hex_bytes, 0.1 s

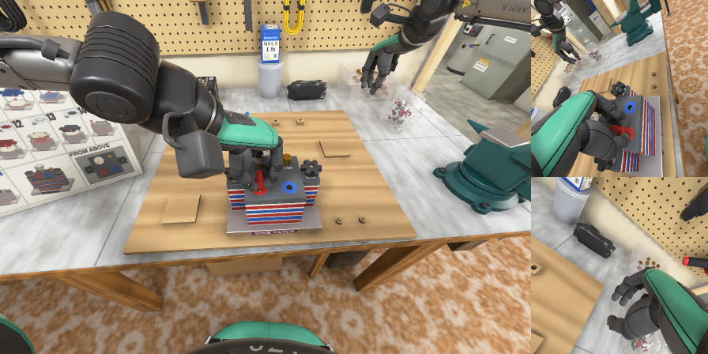R 287 249 554, 0 100 0, -6 0 100, 22, tips 15 28 125, 24 66 126, 6 66 125, -10 40 66, -21 39 60. L -12 254 216, 4 100 1, -83 4 -55, 8, tips 16 -36 124, 24 -57 124, 6 -61 125, -10 -43 56, -22 -41 51. Base. Head 3 44. Camera 394, 0 75 66, 100 0 0

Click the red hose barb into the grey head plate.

800800800800800800C368008008008008008008008008008008008008008008007F68007FF80D7EB801FFF800800800800800800800800800800800800800800800800800800800800
